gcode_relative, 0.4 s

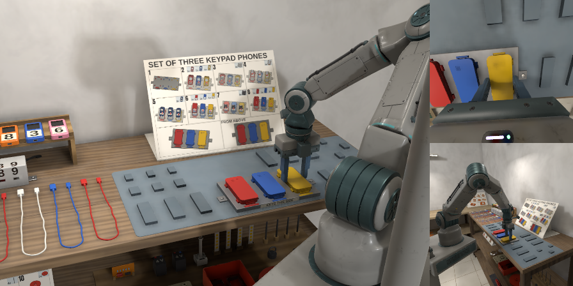R 361 -270 34, 0 -1 -100, -47 -88 1, 49. Base. Camera -242 778 716, 58 -68 -44, -76 -65 2

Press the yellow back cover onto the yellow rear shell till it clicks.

G91 G1 X-0.7 Y0.6 Z10.8 A-0.2 B-0.1 C0.1 S59.4
